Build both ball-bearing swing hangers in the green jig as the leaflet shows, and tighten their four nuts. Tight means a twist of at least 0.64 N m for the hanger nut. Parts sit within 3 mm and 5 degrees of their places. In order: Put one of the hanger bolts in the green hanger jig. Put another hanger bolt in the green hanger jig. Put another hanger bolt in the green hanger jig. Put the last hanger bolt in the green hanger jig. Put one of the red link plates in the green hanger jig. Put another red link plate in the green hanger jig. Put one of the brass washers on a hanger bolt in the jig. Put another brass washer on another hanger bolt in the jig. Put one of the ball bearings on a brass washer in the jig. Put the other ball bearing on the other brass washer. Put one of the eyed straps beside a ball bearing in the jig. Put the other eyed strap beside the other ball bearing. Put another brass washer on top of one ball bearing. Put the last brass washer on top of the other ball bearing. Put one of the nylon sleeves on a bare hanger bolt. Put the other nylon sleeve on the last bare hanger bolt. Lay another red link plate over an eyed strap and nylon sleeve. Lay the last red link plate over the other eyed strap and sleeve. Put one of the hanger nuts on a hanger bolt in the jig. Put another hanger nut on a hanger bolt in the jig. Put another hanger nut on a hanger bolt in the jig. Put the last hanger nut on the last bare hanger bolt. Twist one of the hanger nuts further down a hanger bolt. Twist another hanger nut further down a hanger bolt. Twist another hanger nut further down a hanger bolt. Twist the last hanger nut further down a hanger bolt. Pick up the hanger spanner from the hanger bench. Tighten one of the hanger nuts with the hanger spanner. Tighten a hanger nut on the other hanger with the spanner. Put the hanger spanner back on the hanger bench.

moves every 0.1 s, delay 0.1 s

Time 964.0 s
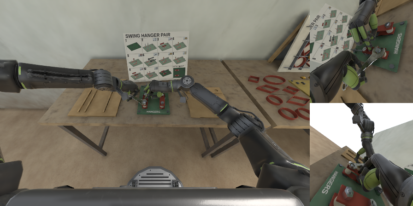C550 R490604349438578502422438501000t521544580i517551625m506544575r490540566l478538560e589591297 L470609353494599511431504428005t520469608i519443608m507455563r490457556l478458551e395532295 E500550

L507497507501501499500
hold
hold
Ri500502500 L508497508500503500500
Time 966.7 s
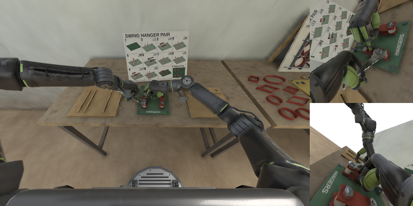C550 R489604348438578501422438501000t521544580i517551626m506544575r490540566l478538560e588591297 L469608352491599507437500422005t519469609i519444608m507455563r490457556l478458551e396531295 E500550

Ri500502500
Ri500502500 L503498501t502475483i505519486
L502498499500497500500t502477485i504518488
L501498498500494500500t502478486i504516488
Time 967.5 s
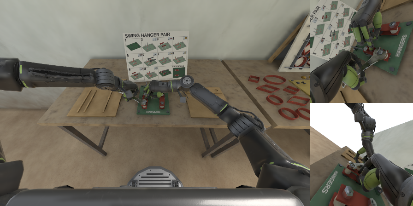C550 R489605348438578501422438501000t521544580i517551625m506544575r490540566l478538560e588591296 L469608352491599506442500419005t519469608i519442608m507455563r490457556l478458551e396531295 E500550

Ri500501500 L501499499500499500500t502483490i502515491
L500499497500497500500
L498499497500495500500
L499499499500499500500
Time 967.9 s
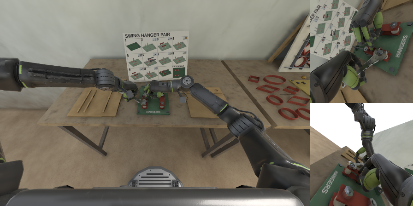C550 R489605348438578501422438501000t521544580i517551625m506544575r490540566l478538560e588591296 L469608351491599506445500417005t519469608i518442608m507455563r490457556l478458551e396531295 E500550

L500498502500503500500
L500498504500505500500
L500499503500504500500
L498499501500500500500
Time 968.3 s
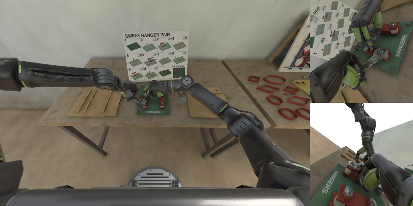C550 R489605348438578502422438501000t521544580i517551625m506544575r490540566l478538560e588591297 L469608352491599506440500420005t520469608i518443608m507455563r490457556l478458551e396531295 E500550

L496499499500496500500
Ri500500499 L495499499500494500500
L495499499500495500500
L498499500500500500500
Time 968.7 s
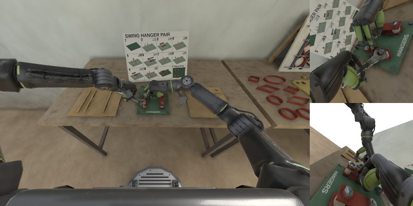C550 R489605348438578501422438501000t521544580i517551625m506544575r490540566l478538560e588591296 L467608351491599506445500416005t519469608i518442608m507455563r490457556l478458551e395531294 E500550

L500499503500504500500
L500499504500505500500
L500499503500504500500
L498498501500500500500
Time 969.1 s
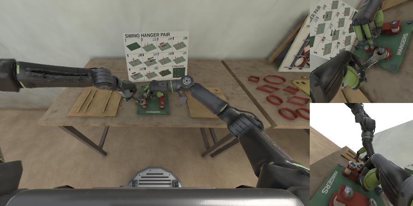C550 R489605348438578501422438501000t521544580i517551625m506544575r490540566l478538560e588591297 L467608352492599506440500420005t520469608i518443608m507455563r490457556l478458551e395531294 E500550

L496498500500496500500
L495499499500494500500e499497498
L495500498500495500500t501484491
L497500501500500500500
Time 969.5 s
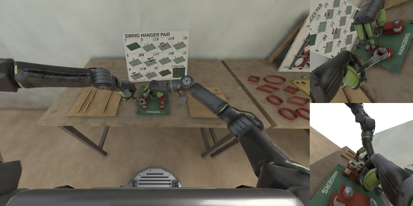C550 R489604348438578501422438501000t521544580i517551625m506544575r490540566l478538560e588591296 L466608352491599506445500416005t519469608i518442608m507455563r490457556l478458551e394530293 E500550

L498499504500504500500
L497499503
L495498501500499500500
hold
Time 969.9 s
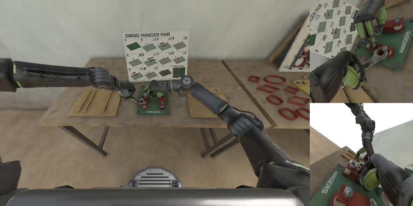C550 R489604348438578501422438501000t521544580i517551625m506544575r490540566l478538560e588591296 L464608353491599506443500418005t519469608i518442608m507455563r490457556l478458551e394530292 E500550

L498498500
hold
L500499500
Ri500499499
Ri500499499
hold
L501499499
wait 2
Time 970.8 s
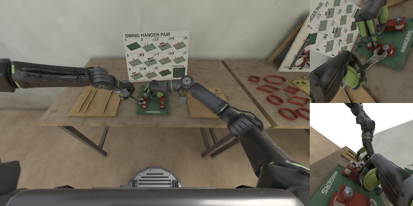C550 R489604348438578501422438501000t521544580i517551625m506544575r490540566l478538560e588591296 L464608353491599506443500418005t519469608i518442608m507455563r490457556l478458551e394530292 E500550

Ri500500499
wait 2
L497494501t502484492i503515490e496502497
L494486502e493502494
L494474501e494495492
L497465500500499501500
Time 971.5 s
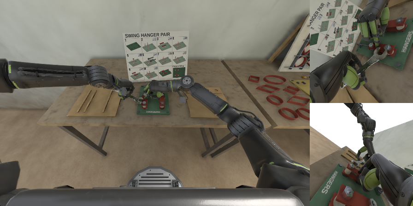C550 R489604348438578501422438501000t521544580i517551625m506544575r490540566l478538560e588591296 L463604353491599506443500417005t520469608i519443607m507455563r490457556l478458551e391530290 E500550

L497471496501491502500
R500508499 L495484492502482503500
R499499499 L493493489503476504500
R499489499 L492497488503473505500
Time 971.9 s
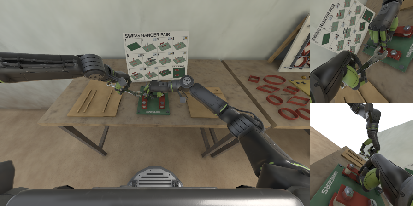C550 R489604348438579501421438501000t521544580i517550625m506544575r490540566l478538560e588591297 L460594350486599506464501407005t520469608i519443607m507455563r490457556l478458551e392525289 E500550

R500480499 L492499489503474504500e514489508
R501474498i500502500 L494501490504479504500
R503471498500501499500i500501500 L496506492503485503500
R508472498500504498500 L498512495501491502500
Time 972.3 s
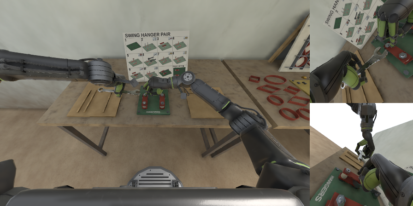C550 R489595348439579501421439502000t521544580i518546624m506544575r490540566l478538560e590586298 L457595346479598506495505400005t520469608i519443607m507455563r490457556l478458551e397522291 E500550

R519480497499510496500i500501500e526480495 L499518498500496501500
R531490495498515493500i500501500e538476487 L500521499
R542493494498520490500 L501522499
R547493494498523489500i500501500 L501521499
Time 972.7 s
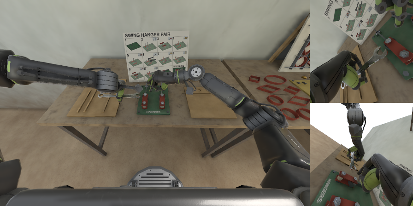C550 R502589347450586511417448520000t521544580i518545624m506544575r490540566l478538560e605575293 L456604346478597505499504400005t520469608i519443607m507455563r490457556l478458551e399527295 E500550

R548493494496524489500i500501500 L501521499
R548493495494524489500 L500520499e504510507
R548493496493524489500i500501500 L499512499e503504504
R548494496493524490500
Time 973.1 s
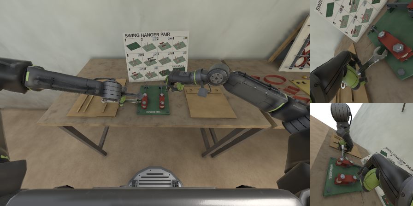C550 R521587345468593519421463549000t521543580i518545623m506544575r490540566l478538560e619563282 L456612346478597505498504400005t520469608i519443607m507455563r490457556l478458551e400531298 E500550

R548494496492524490500
R548494496491524491500i499500500
R548496497490524492500 Lt503484492i503515490
R548498498489524493500i500502501
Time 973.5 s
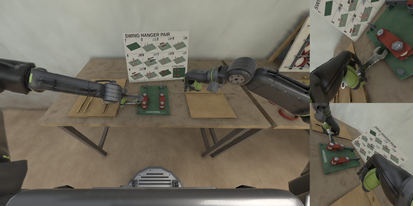C550 R546586344490599514444483581000t521543580i518544623m506544575r490540566l478538560e625557273 L456613346478597505498505400005t520469608i519443607m507455563r490457556l478458551e400531298 E500550

R546498498489523494500i500502501
R542498498490521495500i500502501
R532499498492516496500i499502501
R522499499495510497500
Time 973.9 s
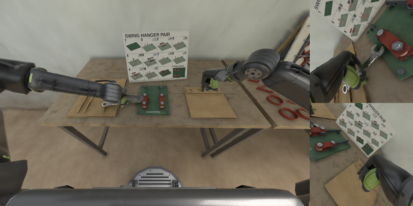C550 R565586343499600501471499596000t521544580i518547624m506544575r490540566l478538560e627555269 L456613346478597505498505400005t523469608i519443606m507455563r490457556l478458551e400531298 E500550

R511499499497505498500
Lt499483492i503514491
hold
hold
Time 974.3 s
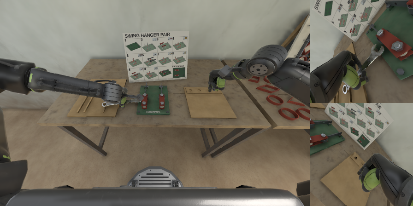C550 R568586343501600498475502597000t521544580i517547624m506544575r490540566l478538560e628554268 L456613346478597505498505400005t523469608i519443606m507455563r490457556l478458551e400531298 E500550

hold
hold
hold
R498499499 L499498498
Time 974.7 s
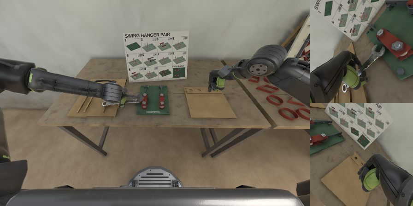C550 R568586343501600498475502597000t521544580i517547624m506544575r490540566l478538560e628554268 L456613346478597505498505400005t522469608i519443606m507455563r490457556l478458551e400531298 E500550

hold
hold
hold
L499501500500502502500
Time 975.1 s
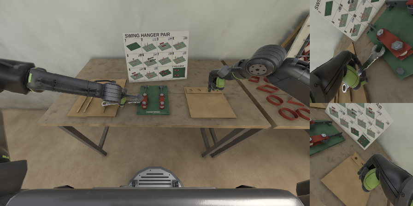C550 R567586343501600498475502597000t521544580i517547624m506544575r490540566l478538560e628554269 L456613346478597505498505400005t522469608i519443606m507455563r490457556l478458551e400531297 E500550

L499502500499505505500e501506502
Re501497499 L499503499499506505500
L498503499499504504500t499483491e498507501
L499504500500503503500
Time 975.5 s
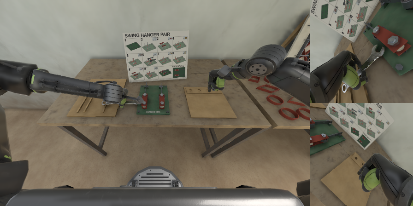C550 R567585343501600498475502597000t521544580i517547624m506544575r490540566l478538560e628553269 L455614346471596505491503400005t522469608i519443606m507455563r490457556l478458551e400533298 E500550

L499506499t499487494i502511494
L499503499t500496498i501504498
Lt501501500i500499500
Lt501504501i500498500
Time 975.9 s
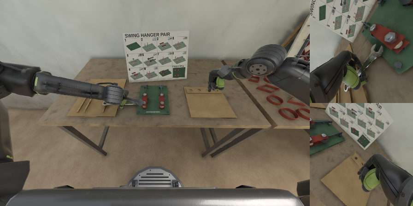C550 R567585343501600498475502597000t521544580i517547624m506544575r490540566l478538560e628553269 L455615346471595506490503401007t522470608i519441608m507455563r490457556l478458551e400534299 E500550

Lt500506500i499497499
Lt497509500i498490499m500501505r500502504l501502502
Lt496505499i498489500m500502507r500501504l501503503
Lt496501499i499493501m500502507r500502507l500501504
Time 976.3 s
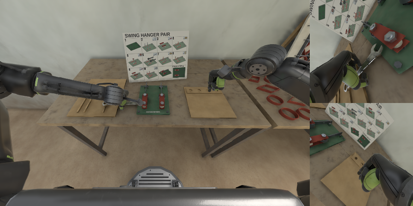C550 R567585343501600498475502597000t521544580i517547624m506544575r490540566l478538560e628553269 L455616346471595506490503401019t520478608i517431607m507456568r490459559l479461553e400535299 E500550

Lt497498499m500500506l500501503
Lt498498499m500500505r500500504
Lr500500502l500500502
Lr500500502l500500502
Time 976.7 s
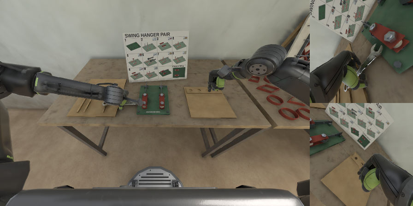C550 R567585343501600498475502597000t521544580i517547624m506544575r490540566l478538560e628553269 L455616346471595506490503401017t517476607i517431608m507457574r490459565l478461557e400535299 E500550

hold
L500499499500500499500r500500502l500500502
L500499499500498496500
L499499499500497494500l501500502
L499500499501497493500
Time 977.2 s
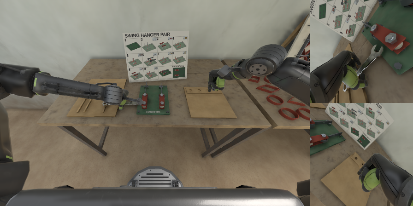C550 R567585343501600498475502597000t521544580i517547624m506544575r490540566l478538560e628553269 L456616346477597505493503400017t517476607i517431608m507457574r490459566l479461559e398535298 E500550

L500500499501497492500
L500499499501496492500
L500499499501496492500
L500499498500497492500
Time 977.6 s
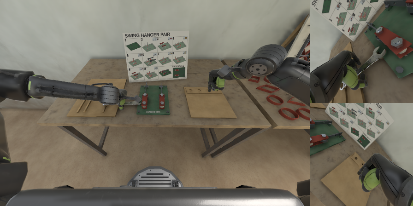C550 R567585343501600498475502597000t521544580i517547624m506544575r490540566l478538560e628553269 L456616346487599505498505400017t517476607i517431608m507457574r490459566l479461560e395538295 E500550

L500499498500497492500
L499500499501497492500
L499500499501497493500
L499499499500498496500
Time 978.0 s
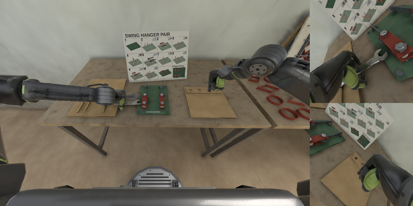C550 R567585343501600498475502597000t521544580i517547624m506544575r490540566l478538560e628553269 L457616346498600505504505400017t517476607i517431608m507457574r490459566l479461560e391540292 E500550

L500499499
hold
Lt500495500i500505500
hold
hold
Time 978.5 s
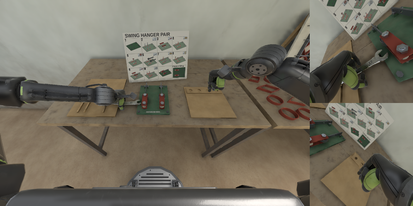C550 R567585343501600498475502597000t521544580i517547624m506544575r490540566l478538560e628553269 L457616346499600505504505400011t517472607i517435608m507457574r490459566l479461560e391540292 E500550

Li501505500
Lt500499500i500505500
Lt500498500
Lt500497500i500505500
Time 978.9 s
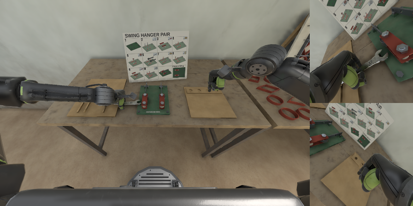C550 R567585343501600498475502597000t521544580i517547624m506544575r490540566l478538560e628553269 L457616346499600505504505400006t517470607i518440608m507457574r490459566l479461560e391540292 E500550

Lt500499500i500501500
Lt501492496i502508496m500500499r500500498l500500499
Lt502483490i503516489m500500497r500500497l500500497
Lt503477486i505521485
Lm500500497r500500497
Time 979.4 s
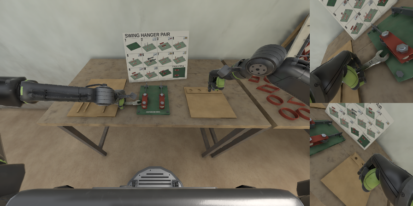C550 R567585343501600498475502597000t521544580i517547624m506544575r490540566l478538560e628553269 L457616346499600505504505400003t517467605i520441607m507457572r490459564l479461557e391540292 E500550

Lt504478488i503522486m500500497r500500497l501499498
Lm500500497l501499498
Lm500500497r500500497l501499498
Li505522485m500500497l500500498
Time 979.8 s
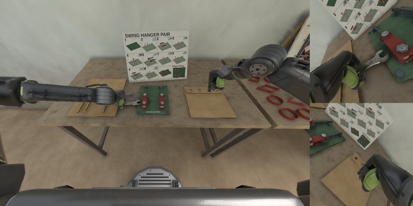C550 R567585343501600498475502597000t521544580i517547624m506544575r490540566l478538560e628553269 L457616346499600505504505400003t517467606i518441608m507457568r491459561l479460555e391540292 E500550

Lm500500497r499500497l500500498
Lt504479488i505521486m500500497l500500498
L500496499t503481489i504519488m500500497r500499497l500499498
L500493499t503483490i504518489m500499498r500499498
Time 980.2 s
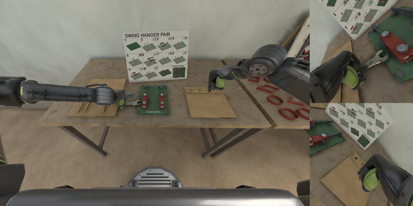C550 R567585343501600498475502597000t521544580i517547624m506544575r490540566l478538560e628553269 L457616346499600505504505400003t518467606i518441608m507456564r490459557l479459552e391540292 E500550

L500489499i504517489l500499499
L500486499t502484491i503517490m500499499r500499499l500499499e498491497
L500482499i504516490e498488496
L499480499t501485492r500499499e499490496
